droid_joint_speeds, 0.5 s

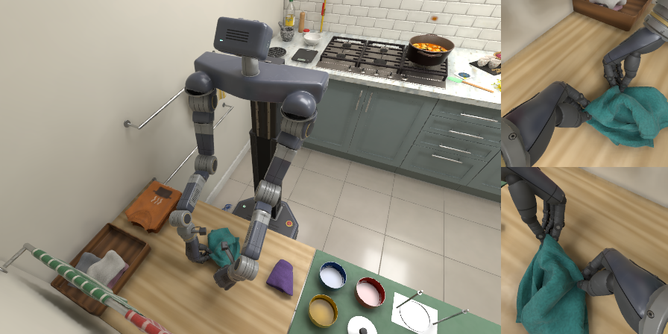R joints -14 28 1 59 19 -69 10, 516 -9 810, -40 34 -85, 91 17 -37, 0, tips 15 39 125, 20 52 126, 5 52 126, -13 47 122, -27 49 109. L joints -10 43 28 44 12 -84 -34, 546 100 837, -49 -21 -84, -78 54 32, 0, tips 15 -41 125, 26 -53 126, 3 -51 126, -13 -47 121, -28 -49 109. Torso joints 672. Base. Camera 813 411 1899, -58 -33 -75, -44 90 -6

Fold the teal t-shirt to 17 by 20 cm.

[0.00, -0.02, 0.00, 0.01, 0.00, 0.01, 0.00, 1.00, 0.000, 0.000, 0.000, 0.000, 0.000, 0.000, 0.000, 0.000, 0.000, 0.000, 0.000, 0.000, 0.000, 0.000, 0.000, 0.00, 0.00, 0.00, 0.00, 0.00, 0.00, 0.00, 1.00, 0.000, 0.000, 0.000, 0.000, 0.000, 0.000, 0.000, 0.000, 0.000, 0.000, 0.000, 0.000, 0.000, 0.000, 0.000, 0.000, 0.000, 0.000, 0.000]
